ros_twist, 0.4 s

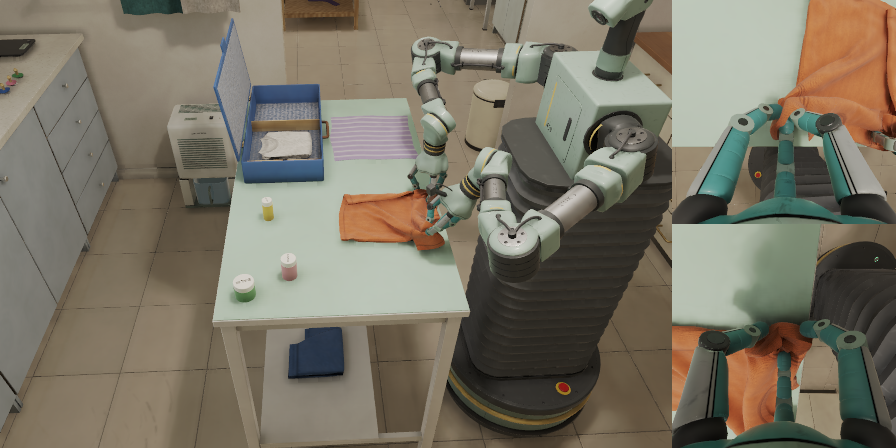R 387 -109 861, 2 0 -100, -87 50 -2, 41, tips 0 -28 147, 25 15 147, -23 14 147. L 423 122 925, 49 -9 -87, 48 -80 36, 0, tips 0 8 147, 8 -5 148, -6 0 148. Base. Camera 713 1149 1855, -3 -75 -66, -100 5 -1

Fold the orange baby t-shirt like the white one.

right_twist: {linear: {x: 0.000, y: 0.002, z: 0.000}, angular: {x: 0.00, y: 0.00, z: 0.00}}
right_gripper: {position: 0.024}
right_thumb: {thumb_x: 0.000, thumb_y: 0.016, thumb_z: 0.000}
right_index: {index_x: -0.015, index_y: -0.009, index_z: 0.000}
right_middle: {middle_x: 0.014, middle_y: -0.008, middle_z: 0.000}
left_twist: {linear: {x: 0.000, y: 0.000, z: 0.000}, angular: {x: 0.00, y: 0.00, z: 0.00}}
left_gripper: {position: 0.017}
left_thumb: {thumb_x: 0.000, thumb_y: 0.000, thumb_z: 0.000}
left_index: {index_x: 0.000, index_y: 0.000, index_z: 0.000}
left_middle: {middle_x: 0.000, middle_y: 0.000, middle_z: 0.000}
cmd_vel: {linear: {x: 0.000, y: 0.000}, angular: {z: 0.000}}
